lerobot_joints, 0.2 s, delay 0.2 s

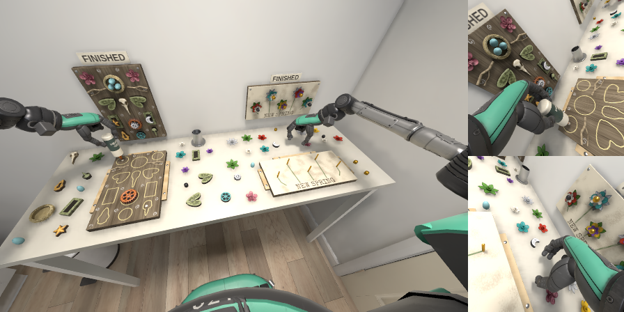R joints 68 63 -70 67 108 -54 -45, 570 -406 57, -1 2 -100, 79 61 0, 45, tips 15 17 125, 24 77 126, 6 77 125, -10 40 66, -21 39 60. L joints 63 53 -50 67 97 -57 -42, 630 332 125, 14 -12 -98, -75 63 -19, 28, tips 15 -25 124, 25 -68 126, 6 -68 125, -10 -43 56, -22 -42 51. Torso joints 300. Base. Head -12 42. Camera 112 -18 497, 68 -15 -72, -21 -98 1
{"right_j1.pos": 67.5, "right_j2.pos": 63.4, "right_j3.pos": -69.9, "right_j4.pos": 67.2, "right_j5.pos": 107.5, "right_j6.pos": -54.1, "right_j7.pos": -45.4, "right_grip.pos": 47, "right_thumb_x.pos": 15.1, "right_thumb_y.pos": 17.0, "right_thumb_z.pos": 124.7, "right_index_x.pos": 23.9, "right_index_y.pos": 76.7, "right_index_z.pos": 125.7, "right_middle_x.pos": 6.2, "right_middle_y.pos": 76.8, "right_middle_z.pos": 124.8, "right_ring_x.pos": -9.8, "right_ring_y.pos": 40.1, "right_ring_z.pos": 66.3, "right_little_x.pos": -21.0, "right_little_y.pos": 39.2, "right_little_z.pos": 59.6, "left_j1.pos": 62.7, "left_j2.pos": 53.1, "left_j3.pos": -49.5, "left_j4.pos": 66.7, "left_j5.pos": 97.4, "left_j6.pos": -57.1, "left_j7.pos": -41.8, "left_grip.pos": 29, "left_thumb_x.pos": 15.3, "left_thumb_y.pos": -25.2, "left_thumb_z.pos": 124.2, "left_index_x.pos": 24.5, "left_index_y.pos": -68.1, "left_index_z.pos": 125.5, "left_middle_x.pos": 6.3, "left_middle_y.pos": -68.5, "left_middle_z.pos": 125.2, "left_ring_x.pos": -9.9, "left_ring_y.pos": -42.9, "left_ring_z.pos": 55.5, "left_little_x.pos": -21.7, "left_little_y.pos": -41.7, "left_little_z.pos": 51.0, "t1.pos": 300.4, "forward.pos": 0.0, "left.pos": 0.0, "turn_left.pos": 0.0, "pan.pos": -12.0, "tilt.pos": 42.1}

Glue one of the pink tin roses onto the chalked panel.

{"right_j1.pos": 69.3, "right_j2.pos": 56.6, "right_j3.pos": -69.3, "right_j4.pos": 45.5, "right_j5.pos": 113.3, "right_j6.pos": -59.1, "right_j7.pos": -60.3, "right_grip.pos": 47, "right_thumb_x.pos": 15.0, "right_thumb_y.pos": 17.2, "right_thumb_z.pos": 124.7, "right_index_x.pos": 23.9, "right_index_y.pos": 76.5, "right_index_z.pos": 125.7, "right_middle_x.pos": 6.2, "right_middle_y.pos": 76.8, "right_middle_z.pos": 124.7, "right_ring_x.pos": -10.6, "right_ring_y.pos": 40.1, "right_ring_z.pos": 65.9, "right_little_x.pos": -21.4, "right_little_y.pos": 39.8, "right_little_z.pos": 58.9, "left_j1.pos": 63.4, "left_j2.pos": 53.2, "left_j3.pos": -49.6, "left_j4.pos": 67.0, "left_j5.pos": 96.7, "left_j6.pos": -57.6, "left_j7.pos": -41.3, "left_grip.pos": 14, "left_thumb_x.pos": 15.9, "left_thumb_y.pos": -35.0, "left_thumb_z.pos": 122.2, "left_index_x.pos": 23.8, "left_index_y.pos": -64.0, "left_index_z.pos": 124.7, "left_middle_x.pos": 6.2, "left_middle_y.pos": -64.4, "left_middle_z.pos": 124.1, "left_ring_x.pos": -10.0, "left_ring_y.pos": -43.2, "left_ring_z.pos": 55.1, "left_little_x.pos": -21.1, "left_little_y.pos": -40.8, "left_little_z.pos": 51.8, "t1.pos": 300.2, "forward.pos": 0.0, "left.pos": 0.1, "turn_left.pos": 0.0, "pan.pos": -12.0, "tilt.pos": 42.0}
